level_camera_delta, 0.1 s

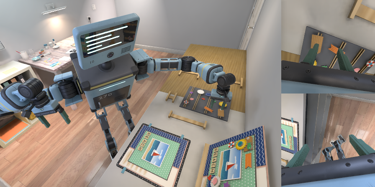R -453 572 505, 21 97 -13, -98 22 4, 110. L 447 737 727, -1 100 0, -93 -1 37, 50. Base. Camera 819, -4 63 77, 100 7 0

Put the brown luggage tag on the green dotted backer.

R500500500500500500500 L537507514500500499500 B500500500
